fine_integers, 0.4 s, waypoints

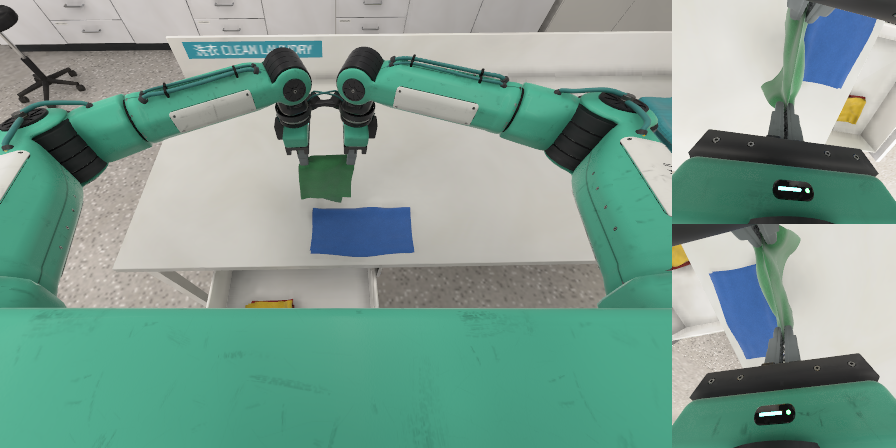R 594 -35 986, 2 4 -100, 100 2 2, 3. L 592 77 987, 2 -4 -100, -100 -2 -2, 3. Base. Head 0 60. Camera 124 0 1493, 49 0 -87, 0 -100 0
59448,-3546,98646,-21950,-22329,-623,334,59186,7740,98674,22330,-21873,649,274,0,0,0,8,10487

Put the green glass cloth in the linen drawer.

44792,-2154,98356,-22257,-22649,-1602,0,44493,8857,98439,22653,-22153,1642,84,0,-10,1,8,10463
